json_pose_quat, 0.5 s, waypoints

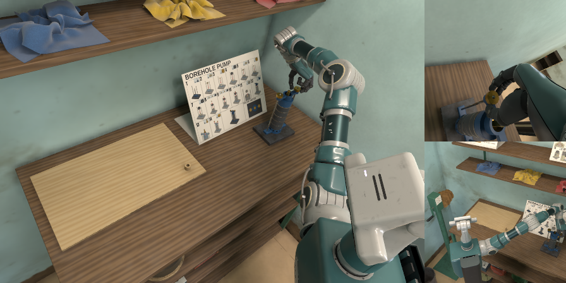R 92 -763 235, 0 1 -100, -100 2 0, 26, tips 15 28 124, 24 69 126, 6 68 125, -10 40 61, -21 40 55. Base. Camera 340 259 886, 4 -69 -72, -98 -18 12
{"arm": {"position": [0.092, -0.763, 0.235], "rotation": [0.001, -0.699, 0.715, 0.003], "gripper": 0.026, "thumb": [0.015, 0.028, 0.124], "index": [0.024, 0.069, 0.126], "middle": [0.006, 0.068, 0.125], "ring": [-0.010, 0.040, 0.061], "little": [-0.021, 0.040, 0.055]}, "base": [0.000, 0.000, 0.000]}

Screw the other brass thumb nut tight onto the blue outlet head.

{"arm": {"position": [0.092, -0.763, 0.238], "rotation": [0.000, -0.968, 0.252, 0.000], "gripper": 0.024, "thumb": [0.014, 0.028, 0.124], "index": [0.024, 0.066, 0.125], "ring": [-0.010, 0.040, 0.060]}}
